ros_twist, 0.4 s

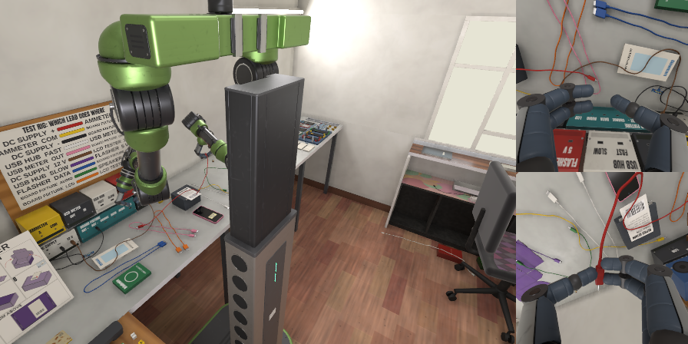R 496 -353 1067, 15 -4 -99, 39 92 2, 4, tips 0 -14 128, 12 7 130, -12 7 131. L 545 74 982, 0 0 -100, -1 100 0, 21, tips 0 20 129, 12 -19 131, -12 -19 130. Base. Camera -503 577 1757, 50 -71 -50, -81 -58 2

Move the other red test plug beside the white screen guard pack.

right_twist: {linear: {x: 0.009, y: 0.004, z: -0.003}, angular: {x: 0.00, y: 0.00, z: 0.00}}
right_gripper: {position: 0.000}
right_thumb: {thumb_x: 0.000, thumb_y: 0.000, thumb_z: 0.000}
right_index: {index_x: 0.000, index_y: 0.000, index_z: 0.000}
right_middle: {middle_x: 0.000, middle_y: 0.000, middle_z: 0.000}
left_twist: {linear: {x: 0.008, y: 0.004, z: -0.005}, angular: {x: 0.00, y: 0.01, z: 0.00}}
left_gripper: {position: 0.021}
left_thumb: {thumb_x: 0.000, thumb_y: 0.000, thumb_z: 0.000}
left_index: {index_x: 0.000, index_y: 0.000, index_z: 0.000}
left_middle: {middle_x: 0.000, middle_y: 0.000, middle_z: 0.000}
cmd_vel: {linear: {x: -0.010, y: -0.002}, angular: {z: -0.119}}
